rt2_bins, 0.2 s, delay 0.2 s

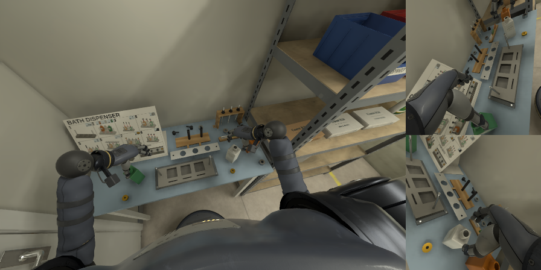R 421 -263 162, 0 0 -100, 85 52 0, 63, tips 15 9 124, 24 87 126, 6 88 125, -10 40 65, -21 40 59. L 400 190 210, 0 0 -100, -71 70 0, 96, tips 15 12 123, 21 -106 124, 4 -106 125, -13 -107 122, -28 -104 102. Base. Camera 120 -17 739, 56 -13 -82, -23 -97 0

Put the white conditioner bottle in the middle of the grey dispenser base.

0 128 128 128 128 128 128 79 128 128 128 128 128 128 128 128 128 128 128 128 128 129 128 128 128 128 128 128 128 0 128 128 128 128 128 128 128 128 128 128 128 128 128 128 128 128 128 128
